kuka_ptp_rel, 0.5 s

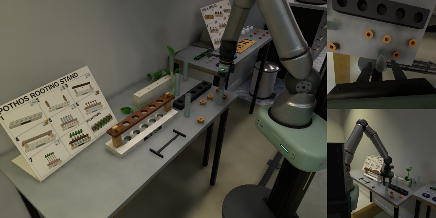R joints 35 29 -44 131 38 33 111, 145 -359 900, 0 0 -100, -64 -77 0, 52. Torso joints 538. Camera 762 638 1523, -24 -79 -57, -96 29 0

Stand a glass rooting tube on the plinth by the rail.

PTP_REL {A1 0.79, A2 0.61, A3 0.87, A4 -0.01, A5 0.79, A6 -0.58, A7 -1.16}
GRIP(11.9)
